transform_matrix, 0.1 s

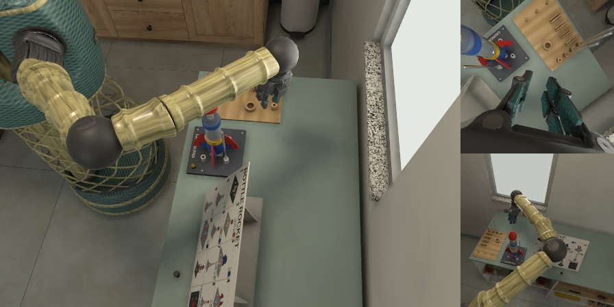R 742 -412 263, -7 19 -98, 94 33 -1, 29. Base. Camera 577 -1101 1236, 2 47 -88, 99 -16 -6
matrix: -0.319 0.945 -0.073 0.742 0.926 0.327 0.189 -0.412 0.202 -0.008 -0.979 0.263; gripper: 0.029
base: 0.000 0.000 0.000

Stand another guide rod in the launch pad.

matrix: -0.396 0.915 -0.080 0.766 0.897 0.404 0.179 -0.363 0.196 -0.001 -0.981 0.267
